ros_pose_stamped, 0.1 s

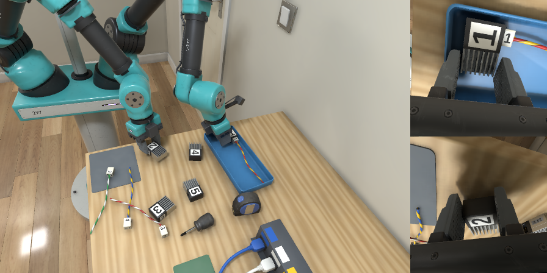R 476 247 29, 15 10 -98, -54 84 0, 39. L 485 488 33, -7 32 -95, 98 19 -1, 45. Camera 1074 248 652, -68 21 -70, 25 97 5
right_pose: {position: {x: 0.4755, y: 0.2471, z: 0.0291}, orientation: {x: -0.282, y: 0.955, z: 0.027, w: 0.085}}
right_gripper: {position: 0.0392}
left_pose: {position: {x: 0.4854, y: 0.4877, z: 0.0328}, orientation: {x: -0.629, y: -0.759, z: -0.103, w: 0.130}}
left_gripper: {position: 0.0452}

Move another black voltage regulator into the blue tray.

right_pose: {position: {x: 0.4763, y: 0.2459, z: 0.0577}, orientation: {x: -0.242, y: 0.966, z: 0.062, w: 0.068}}
right_gripper: {position: 0.0293}
left_pose: {position: {x: 0.4857, y: 0.4848, z: 0.0577}, orientation: {x: -0.613, y: -0.773, z: -0.086, w: 0.140}}
